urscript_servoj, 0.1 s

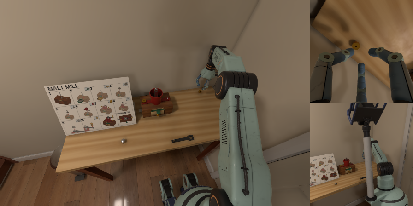R joints 24 55 39 4 77 -132, 605 -270 886, -1 1 -100, -31 95 1, 36, tips 0 -26 147, 23 13 146, -23 13 147. Torso joints 215. Base. Camera 51 195 1458, 62 -12 -77, -19 -98 0
servoj([0.4135, 0.9672, 0.6865, 0.0774, 1.3405, -2.3085])
rq_move(190)
set_thumb([0.000, -0.026, 0.147])
set_index([0.023, 0.013, 0.146])
set_middle([-0.023, 0.013, 0.147])
set_torso([0.215])
set_base([0.000, 0.000, 0.0000])

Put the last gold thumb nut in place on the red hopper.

servoj([0.4144, 1.0816, 0.5046, 0.0752, 1.3980, -2.3272])
rq_move(189)
set_index([0.023, 0.014, 0.147])
